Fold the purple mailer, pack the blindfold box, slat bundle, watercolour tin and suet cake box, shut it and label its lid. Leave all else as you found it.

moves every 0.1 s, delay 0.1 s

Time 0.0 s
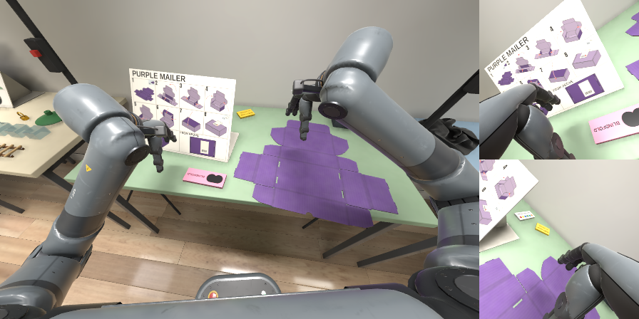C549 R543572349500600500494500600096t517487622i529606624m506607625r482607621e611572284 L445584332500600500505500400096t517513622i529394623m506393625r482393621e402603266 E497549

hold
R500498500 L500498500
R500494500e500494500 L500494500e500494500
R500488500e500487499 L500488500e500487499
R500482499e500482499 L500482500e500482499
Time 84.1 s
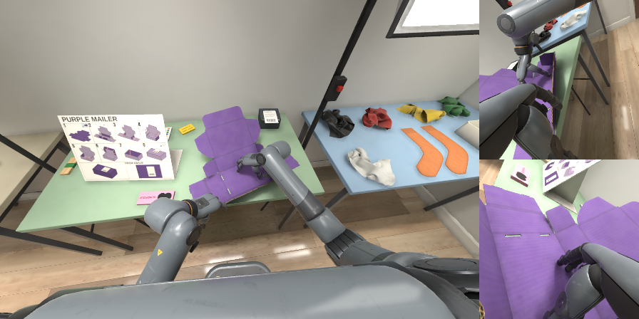C552 R512661356502600500412501547094t516491623i529602625m506601625r482603621e571619267 L476647299499600500431500428052t517500624i528407625m506456575r487460567e431617202 E496552

R501503501499498499500 L497521507e498501502
Rm500503500 L494513509e497502506
R500503501499499499500m500503500 L492507511e497502508
R500503501499499499500 L490504511e496502508
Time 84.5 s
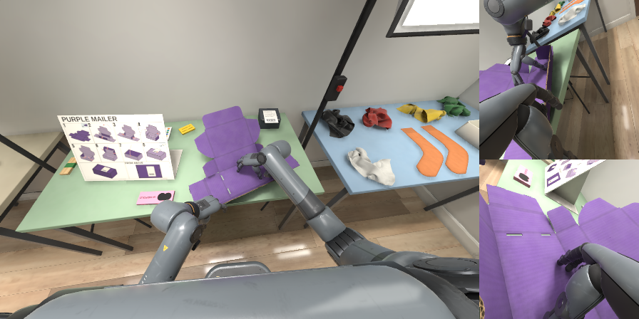C552 R512661356502600500411501545095t516491623i529602625m506602625r482603621e571619267 L474655302499600500431500428052t517500624i528407625m506456575r487460567e430618202 E496552

R500503501499498499500m500504500 L488502510e495502507
L486501509e495501506
R500503500499499499500 L486500508
R501502500499499499500 L486500507500499500500
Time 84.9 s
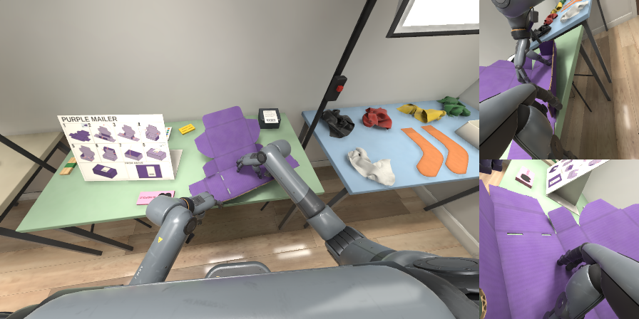C552 R512661356502600500410501543096t516491623i529602625m506605624r482603621e571618268 L469655306500600500431500428052t517500624i528407625m506456575r487460567e428618205 E496552

R501502500499498499500 L486500507
Rm500500501 L486500508
R500503500499499499500m500499500 L486500508500499500500
R500503500499498499500m500498500 L487500509
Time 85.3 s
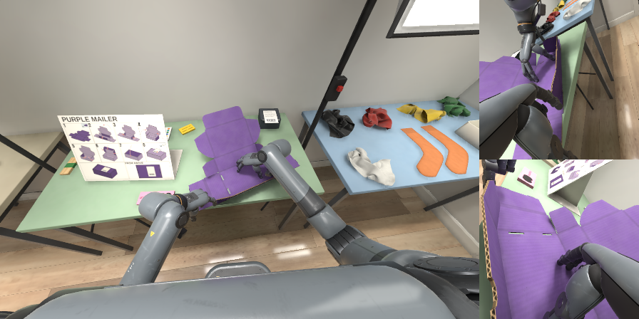C552 R512661356502600500409502541096t516491623i529602625m506606624r482603621e572618269 L463655310500600500432500427052t517500624i528407625m506456575r487460567e425619208 E496552

R501503500m500498500 L488500509
R501502500499498499500m500497501 L488500509
R501502500 L488501508500499500500
Rm500496501 L492500505
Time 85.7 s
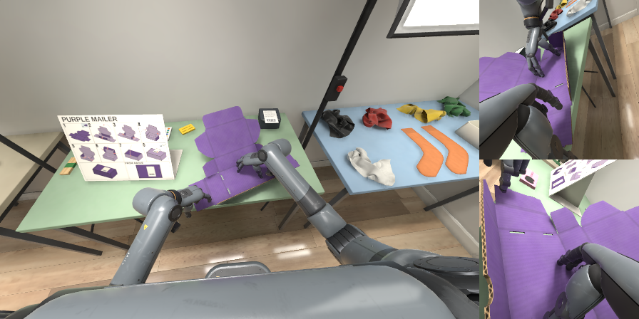C552 R513661356502600500408502539096t516491623i529602625m506606624r482603621e572618269 L458655313500600500432500426052t517500624i528407625m506456575r487460567e423619210 E496552

Rm500496501
Rm500495501 L500500501
hold
Rm500494501
hold
Re504498503
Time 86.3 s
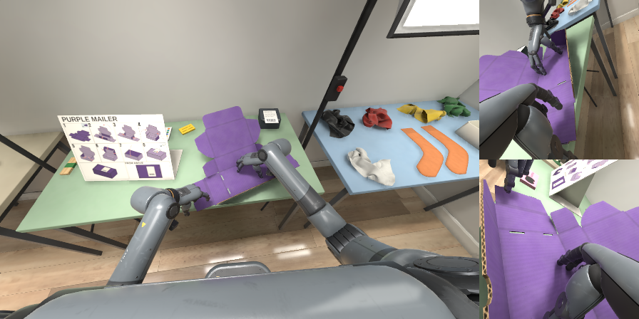C552 R513661356502600500408502539096t516491623i529602625m506605624r482603621e572618269 L457655314500600500433500426052t517500624i528407625m506456575r487460567e423619211 E496552

Rm500494501e516493508
Re525487512 L500500500
R502503500m500494501e527483514
Re526480515
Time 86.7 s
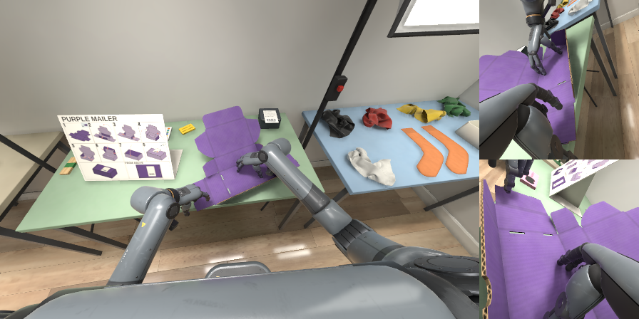C552 R512661356502600500408502539096t516491623i529602625m506604624r482603621e578615272 L457655314500600500433500426052t517500624i528407625m506456575r487460567e423619211 E496552

R503503500e524479515
Re516485511
hold
hold
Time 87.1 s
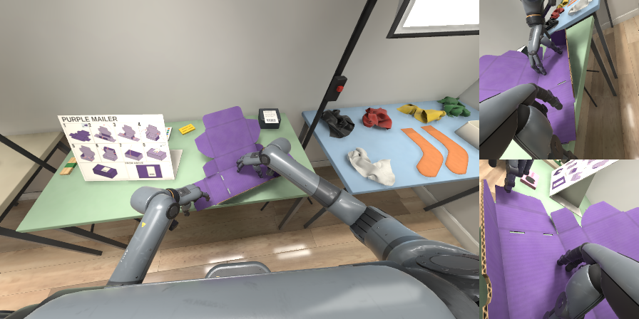C552 R512661357502600500408502538095t516491623i529602625m506603624r482603621e587607278 L457655314500600500433500426052t517500624i528407625m506456575r487460567e423619211 E496552

hold
R502495499t500504501i500498501m500497501r500497500 L500486500
R502486499t500510502i500495501r501494500 L501472500
R500478500t501521503i499489502m500496500 L505466498499497503500t501496500i500504500m500500499r500500499
